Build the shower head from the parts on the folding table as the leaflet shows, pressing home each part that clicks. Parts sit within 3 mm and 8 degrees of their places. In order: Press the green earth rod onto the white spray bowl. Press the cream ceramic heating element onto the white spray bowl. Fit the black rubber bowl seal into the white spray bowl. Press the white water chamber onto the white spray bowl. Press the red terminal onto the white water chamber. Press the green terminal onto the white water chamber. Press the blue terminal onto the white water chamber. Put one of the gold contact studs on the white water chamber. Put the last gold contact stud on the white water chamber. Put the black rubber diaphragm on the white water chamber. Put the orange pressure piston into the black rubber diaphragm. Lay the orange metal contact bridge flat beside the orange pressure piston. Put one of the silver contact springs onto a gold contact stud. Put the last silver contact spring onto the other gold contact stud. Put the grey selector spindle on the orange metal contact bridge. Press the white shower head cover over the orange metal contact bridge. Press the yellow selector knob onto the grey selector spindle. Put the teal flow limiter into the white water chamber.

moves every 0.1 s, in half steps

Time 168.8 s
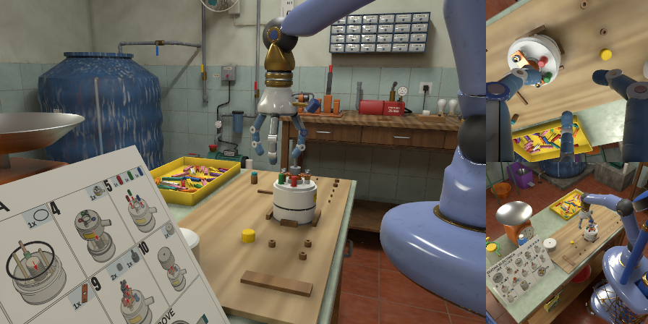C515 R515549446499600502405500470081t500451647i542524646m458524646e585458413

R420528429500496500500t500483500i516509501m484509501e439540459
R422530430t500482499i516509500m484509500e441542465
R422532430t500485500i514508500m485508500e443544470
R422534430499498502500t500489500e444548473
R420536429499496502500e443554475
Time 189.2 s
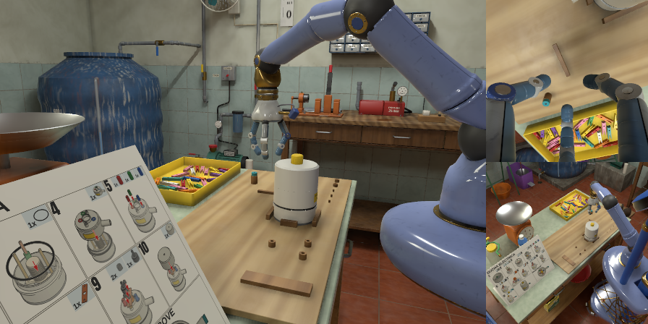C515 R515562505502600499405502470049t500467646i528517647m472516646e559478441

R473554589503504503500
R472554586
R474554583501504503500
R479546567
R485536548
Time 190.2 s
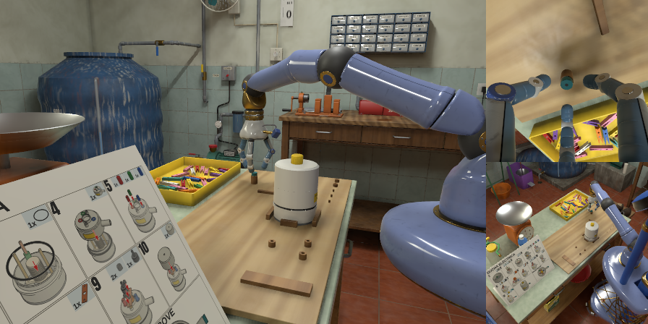C515 R507578529501600500404501473049t500467646i528517647m472516646e554501464

R500502500t500502500i498498500m502499500
R502512501t500508500i493496500m507496500
R503522499t500511500i490494500m510494500
R503524499t500511500i490494500m510494500
R501518498t500511500i490494500m510494500
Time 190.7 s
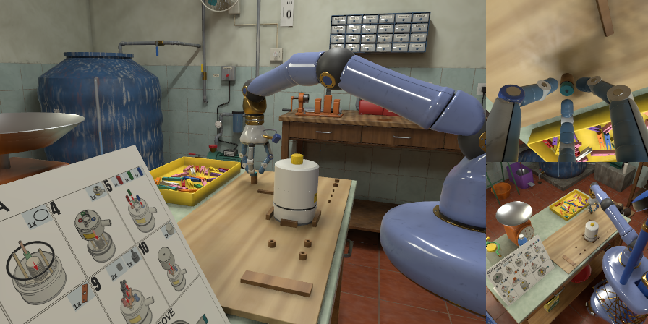C515 R507582529501600500404501473026t500479646i518511647m482511647e553502464

R500510500t500504499i495497498m505497498
Rt500501500i498499500m501499500
Rt500501500i499499500m501499500
R500500500t500507498i492495497m508495497
Rt500512495i485491492m515491492
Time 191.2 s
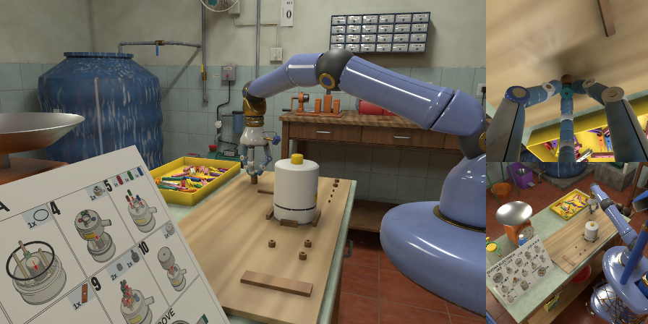C515 R507583529501600500404501473014t500484646i513507646m487507646e553503464

Rt500514493i482490489m518490489
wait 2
R500484500
R500468500
R500458500
R503460499497500501500
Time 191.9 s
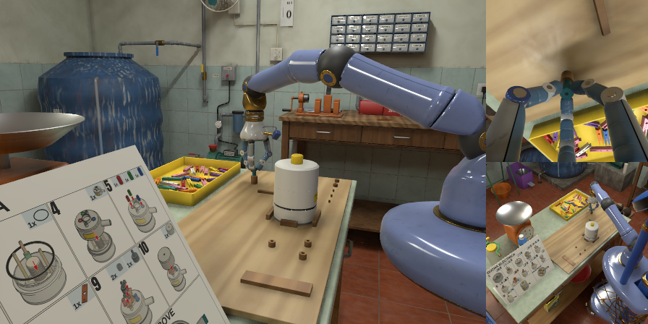C515 R507577529500600500404500473013t500485646i513507646m487507645e554501464

R508474493488500503500
R515488487477500507500
R521498483469500510500e519504531
R523502478465500510500
R524502476463500510500
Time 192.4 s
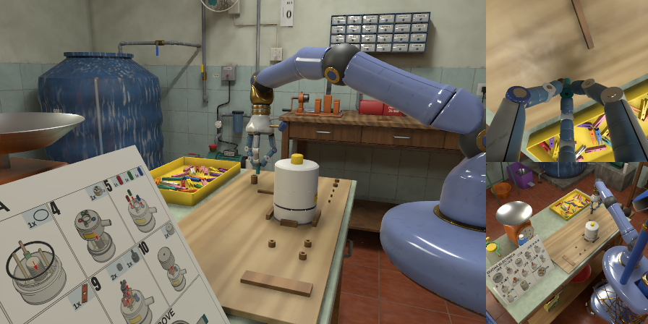C515 R511574525495598480404490474013t500485646i512507646m487507645e558500470

R529504476463500510500
R529504474462500511500
R528504471462502511500
R528504471463502510500
R531504470463500510500
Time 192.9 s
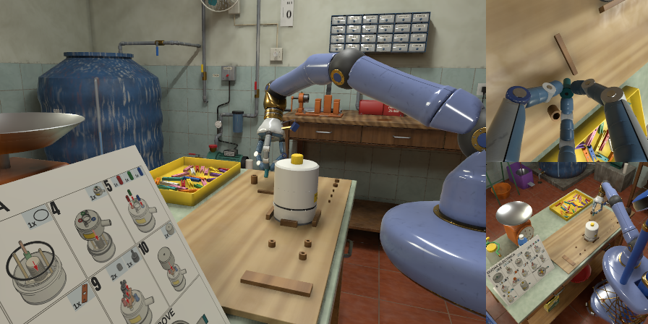C515 R518575517486586450405474481013t500485646i512507646m487507645e564503479

R531504470462500511500
R531504470462500511500
R531506470463500510500
R529506469463500510500
R529506469463500510500
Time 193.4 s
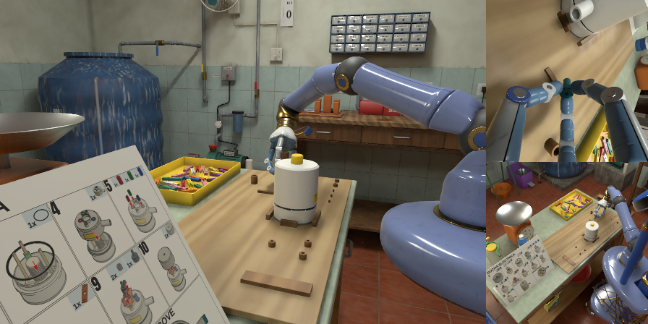C515 R526575509480564426408461492013t500485646i512507646m487507645e570507486

R528504471465500510500e526524529
R528504471465500510500e532524532
R528506471463500510500e537526530
R528506471463500510500e534530531
R528504473463500510500e535532529
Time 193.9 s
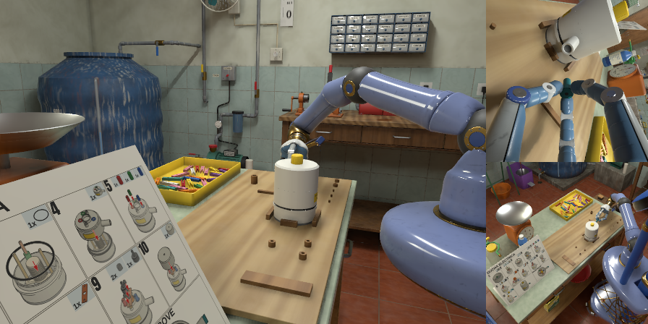C515 R533576501475534409412453506013t500485646i512507646m487507645e578513494

R526506472465500510500e541534532
R523508473465500510500e551540534
R520506476466500511500e555546534
R518504480470500508500e553544528
R512500488480500504500e532528517
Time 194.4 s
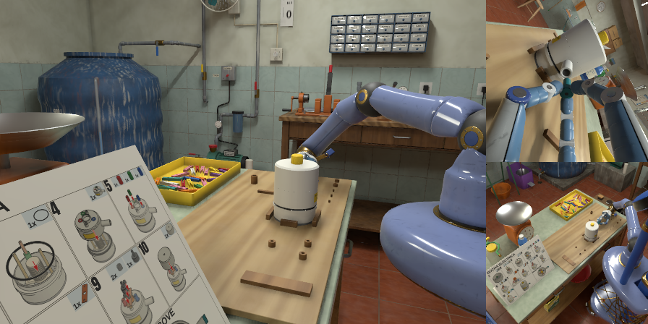C515 R539576494474504404416449521013t500485646i512507646m487507645e590523502

hold
hold
hold
R501500498502498501500
R501500494e504498502
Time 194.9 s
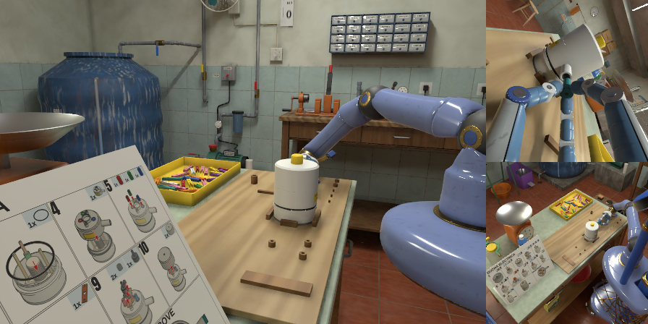C515 R539576494474501403417449522013t500485646i512507646m487507645e592524502

R501500494500498500500e510500502
R501500494500498500500e510500502
R499500487e506492501
R496500479e503486499
R495498478
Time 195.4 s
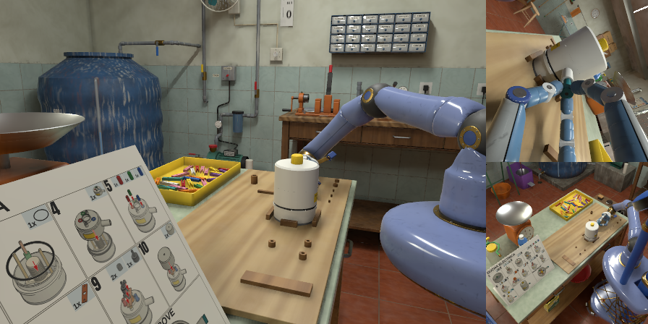C515 R539576490475501403416449521013t500485646i512507646m487507645e593523503

R493498477
R493500477
R495500478
hold
R498498495
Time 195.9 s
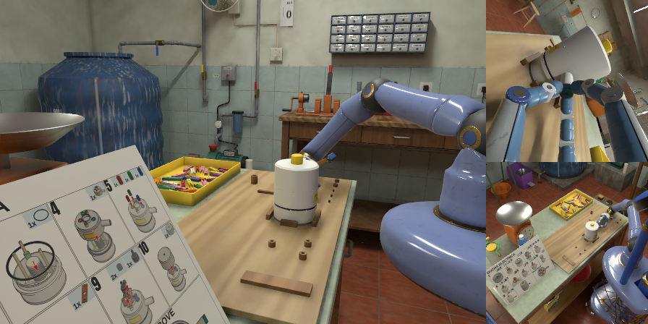C515 R538576485475501403416449521013t500485646i512507646m487507645e593520502

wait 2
Rt500510495i488493493m512493493
Rt500503499i496498498m504497498
Rt500499500i501500500m499500500
Rt500499500i501501500m499501500
Rt500498500i501501500m499501500
Rt500498500i502501500m499501500
Rt500494500i506503500m495503500
Rt500493500i507504500m494504500
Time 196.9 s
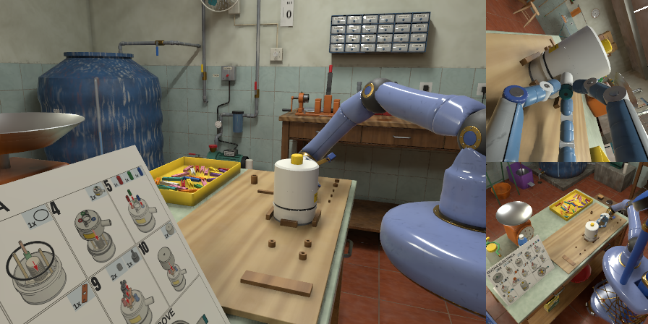C515 R537576485475501403416449521021t500480646i516509646m484509646e593520502

hold
Ri503502501m496502501
Rm498501501
hold
hold
R507500527
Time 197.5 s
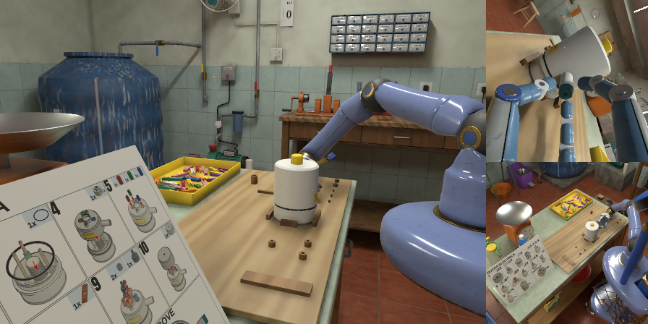C515 R538576486475501403416449521034t500475646i522512647m478512647e593519502

R516494553e511532509
R519476565e527532512
R517456560500498500500e548532515
R512442541500500500500e550514516
R506444520e538492508
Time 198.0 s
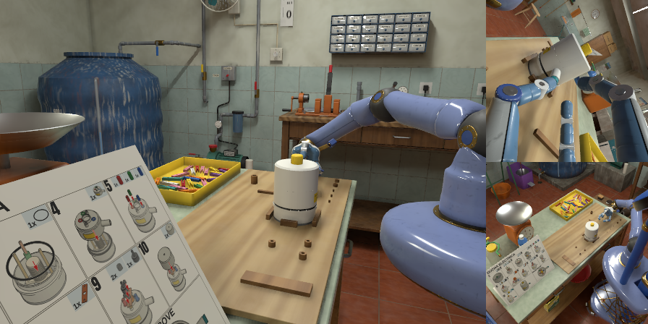C515 R541567499475501403416449521034t500475646i522512647m478512647e601526505

R502464505
hold
hold
hold
hold
